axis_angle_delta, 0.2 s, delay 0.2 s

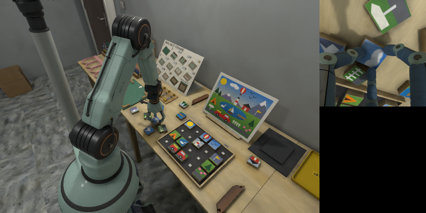R 329 207 37, 1 0 -100, 100 4 1, 43, tips 0 -26 145, 28 14 147, -28 14 146. Base. Camera 0 -418 805, 36 63 -69, 85 -53 -4

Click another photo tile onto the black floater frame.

position: 0.0 0.0 2.5; gripper: 2.8; thumb: 0.0 0.4 -0.1; index: -1.2 -0.4 -0.4; middle: 1.3 -0.5 -0.4
base: 0.0 0.0 0.0
